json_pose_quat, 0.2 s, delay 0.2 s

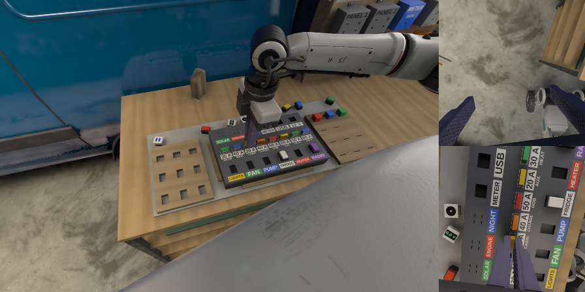R 395 -269 71, 0 0 -100, -98 21 0, 6. L 349 400 276, 0 0 -100, 20 -98 0, 128. Base. Head -28 53. Camera 135 -34 505, 53 -28 -80, -47 -88 0
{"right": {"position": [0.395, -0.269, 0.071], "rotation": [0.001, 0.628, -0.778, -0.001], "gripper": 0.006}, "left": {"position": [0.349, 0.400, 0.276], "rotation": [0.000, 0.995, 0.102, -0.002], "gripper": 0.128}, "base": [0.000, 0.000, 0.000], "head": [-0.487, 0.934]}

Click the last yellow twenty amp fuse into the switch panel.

{"right": {"position": [0.395, -0.268, 0.061], "gripper": 0.000}, "head": [-0.488, 0.933]}
